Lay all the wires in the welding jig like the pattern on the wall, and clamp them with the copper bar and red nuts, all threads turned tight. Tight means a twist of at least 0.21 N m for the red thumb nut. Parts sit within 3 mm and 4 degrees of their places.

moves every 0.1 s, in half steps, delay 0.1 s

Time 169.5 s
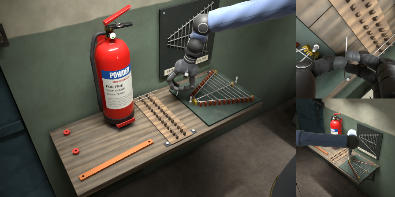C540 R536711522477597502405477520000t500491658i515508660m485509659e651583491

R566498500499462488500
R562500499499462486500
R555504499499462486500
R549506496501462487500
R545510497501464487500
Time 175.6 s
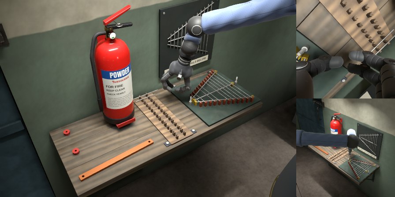C540 R526713524476597508408475530009t500484658i515516660m485515660e645586493

R430510499507538511500
R432512498507538511500
R434512498507538511500
R438514499509538510500
R442512500508536508500
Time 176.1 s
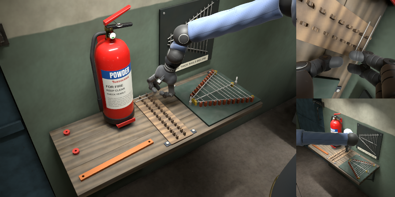C540 R508717525473594522426465558009t500484658i515516660m485515660e632590495

R447512501508536508500
R453510501510534508500
R459510500510530506500
R467508500507524504500
R475508500505518503500
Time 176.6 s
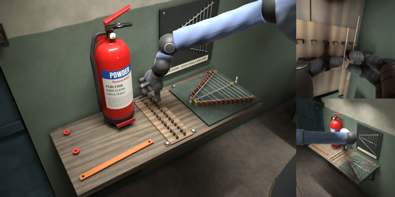C540 R495721526476590536449457574009t500484658i515516660m485515660e618596497

R487504499504510501500
hold
hold
R501496496500500500500
hold
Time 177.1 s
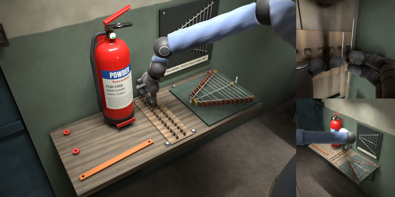C540 R493722526477589539454455576009t500484658i515516660m485515660e612598497

hold
R502504500
R502514500498500500500
R501516498
R501510498
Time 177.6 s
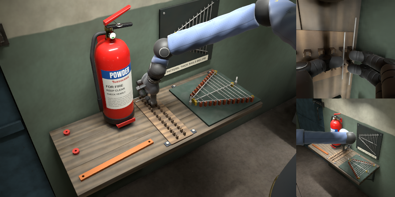C540 R493725526477590538454455577009t500484658i515516660m485515660e612599497

R501504498
R501500498
hold
Rt500505501i500495500m500496501
hold
Rt500505500i500494499m500495500
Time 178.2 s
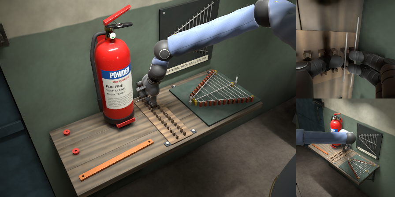C540 R493726526477590538454455577008t500484658i515515660m485514660e612600497

R501498498t500504500i500500499m500501500
Rt500500499i500499499m500499499
Rt500501498i500497498m500497498
Rm500496498
hold
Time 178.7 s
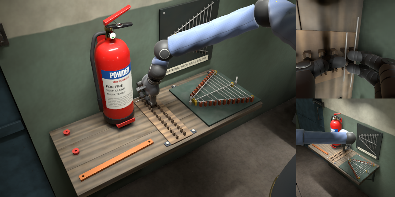C540 R493726526477589538454455577001t500489658i515513660m485513660e612600497

Ri500497499m500497499
hold
R501498496
R501496496
hold
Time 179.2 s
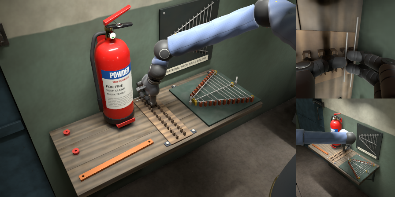C540 R493726526477589538454455577000t500490657i515511660m485511660e612600497

R501496498
R501494498t500501500
Ri500497499m500497499
R501492498t500502500
Rt500502499i500496498m500496498
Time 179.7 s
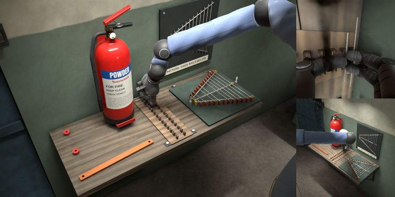C540 R493726526477590538454455577000t500490657i515511660m485511660e612600497

R500492498t500503499
R500490498i500496498m500495498
R501488496t500504498i500495498
R501486496
R500482498t500505497
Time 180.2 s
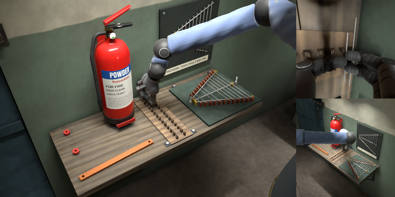C540 R493725526477590538454455577000t500491658i515509659m485509659e612599497

R502478500e500488502
R510476498500494500500
R519474495498486499500
R532474494495480497500
R538474497493474496500
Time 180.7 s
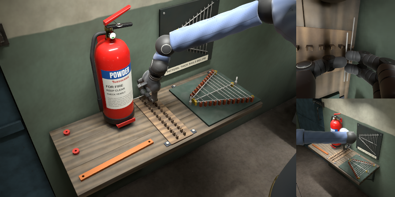C540 R494720526476590537450456575000t500491658i515509659m485509659e616596497

R547476497490468494500
R552478495490464494500
R559480498490462494500
R564482499492462492500
R567482498492462492500
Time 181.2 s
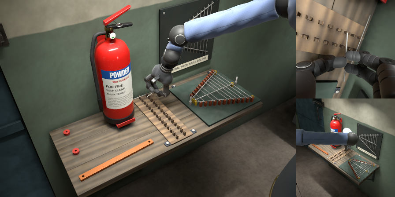C540 R506715525472593523429464560000t500491658i515509659m485509659e630591496

R569484497492462492500
R574486498493462489500
R574486498493462489500
R572488499495464489500
R574492500495464489500
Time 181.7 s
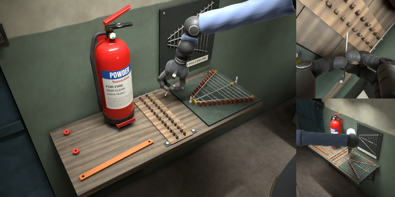C540 R525712525475596507410474534000t500491658i515509659m485509659e644586493

R574496498495462487500
R574498500497462486500
R570500499499462488500
R567504498499462488500
R565506498499462488500
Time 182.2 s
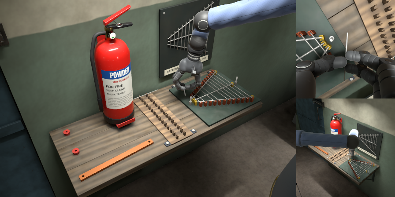C540 R542711525483599498402483505000t500491658i515509659m485509659e651583491

R561510497501462487500
R557514498501462487500t500506496i500497500m500497500
R550516496503464487500
R542516496503466489500t500504497i500499500m500499500
R538516495504470491500t500503497
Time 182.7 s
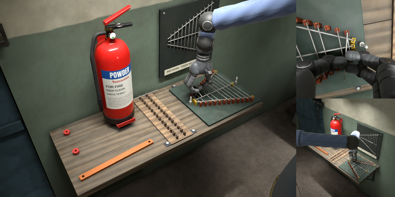C540 R560715525496600494405494468000t500491658i515508660m485508660e653582490

R530516497504474491500
R522514497502480493500
R512506497501488496500
R506500499501496498500
hold
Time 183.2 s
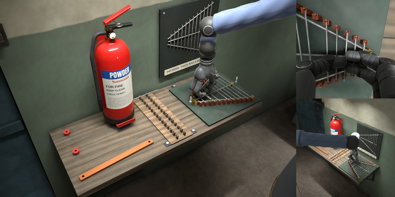C540 R567720525503600496414501449000t500491658i515508660m485508660e653583490

hold
R499502496
R499508496
R501512496
R501510498
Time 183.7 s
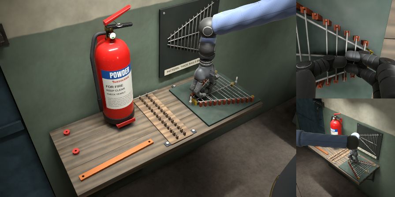C540 R567721524504600497414502449000t500491658i515508660m485508660e652583490

R500504498500500502500i500500501m500500501
R498498500
R500498500503500503500
R501500498507500504500t500502498
Rt500501499
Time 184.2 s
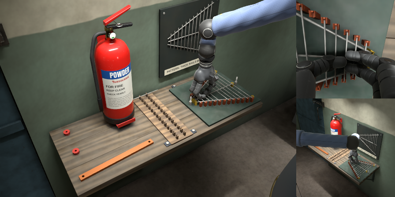C540 R566723525503600497414501449000t500491658i515508660m485509660e652584490

Rt500499500i500501500m500501500
Rt500498500i500502500m500502500
Rt500496500i500504500m500504500
Rt500497500
hold
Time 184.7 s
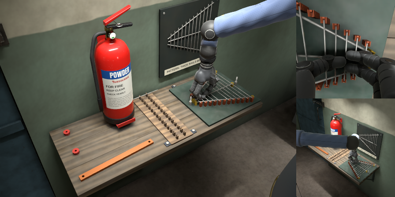C540 R566723525501600500414501449000t500489658i515510660m485510660e653583490

hold
hold
hold
hold
hold
R501498498
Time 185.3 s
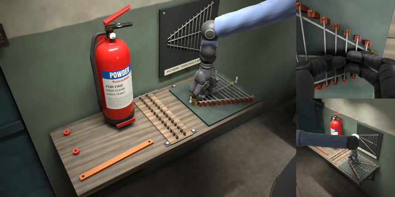C540 R567723525501600500414501449003t500487658i515512660m485512660e654583490

hold
R501498498
hold
Rm500501500
hold
R501494498
R501488498
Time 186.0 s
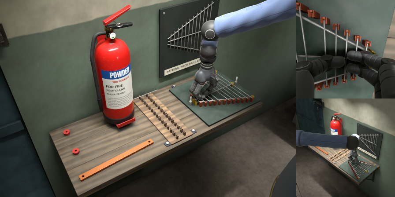C540 R567723525501600500414501449003t500487658i515512660m485512660e654583490

R500478498
R500472498
R493472498499508504500t500499500
R485476498496518509500
R477480499495528512500
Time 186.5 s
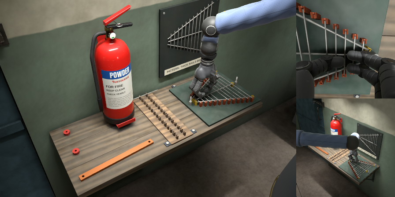C540 R565718525499600499412499452004t500487658i515512660m485513660e655582489

R471482499494532516500
R463484499494534518500
R457486500494536518500
R451490502496536517500
R447492501499534519500
